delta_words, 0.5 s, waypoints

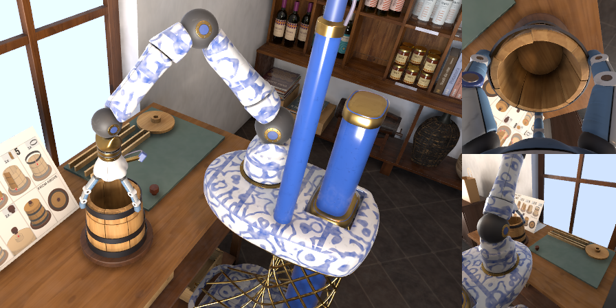R -245 865 890, 0 100 2, 2 2 -100, 142, tips 0 -85 144, 73 42 144, -74 41 144. Base. Camera 1049, 6 61 79, 99 -10 0

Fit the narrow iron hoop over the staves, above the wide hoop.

R right 1 down 10 away 1 tipaway 0 close 4t500541506i444468502m556469503 B500500500
